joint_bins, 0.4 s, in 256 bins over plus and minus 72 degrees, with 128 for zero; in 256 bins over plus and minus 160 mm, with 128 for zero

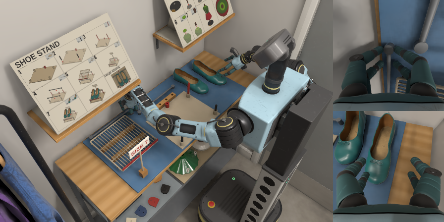R joints -22 38 20 134 -133 69 -90, 452 -320 91, 68 18 -71, 26 -97 0, 93, tips 19 -55 131, 19 54 131, -19 54 131, -19 -54 131. L joints 62 17 -41 44 40 -80 13, 676 246 32, 26 0 -96, -96 1 -26, 21, tips 19 19 131, 19 -18 131, -19 -18 131, -19 19 131. Torso joints 679. Base. Camera -241 875 1253, 46 -47 -75, -73 -68 -2

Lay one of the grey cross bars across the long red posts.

128 128 128 128 128 128 128 213 128 128 128 128 128 128 128 128 128 128 128 128 128 128 128 128 128 128 128 47 128 130 128 128 127 128 128 133 128 128 123 128 128 128 128 128
